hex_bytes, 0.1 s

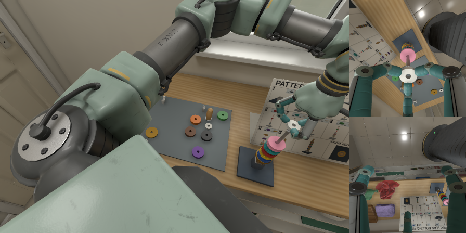R 534 230 -132, 0 100 0, -67 0 74, 142, tips 0 -82 147, 71 41 147, -71 41 147. L 332 400 270, 0 100 0, -33 0 -94, 28, tips 0 23 132, 19 -10 132, -18 -10 132. Base. Head 48 52. Camera 694, 0 79 61, 100 0 0

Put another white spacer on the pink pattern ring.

8008008008008008000008008008008008008008008008007FB806867800800800E8A800800800800800800800800800800800800800800
